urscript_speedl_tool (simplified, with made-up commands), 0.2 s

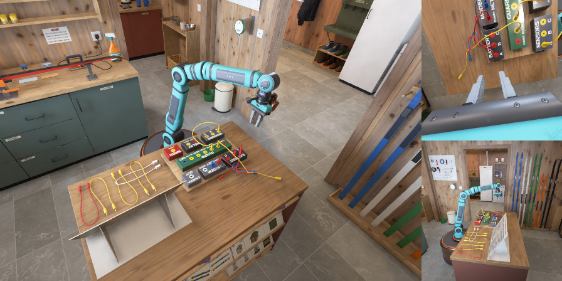R 261 713 932, -15 98 -12, -58 1 82, 33. Base. Camera 979, 3 67 74, 100 -4 0

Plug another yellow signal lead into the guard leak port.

speedl(in_tool([-0.141, -0.223, 0.015, -0.07, -0.58, 0.87]), a=5)
rq_move(180)
set_base([0.000, 0.000, 0.00])
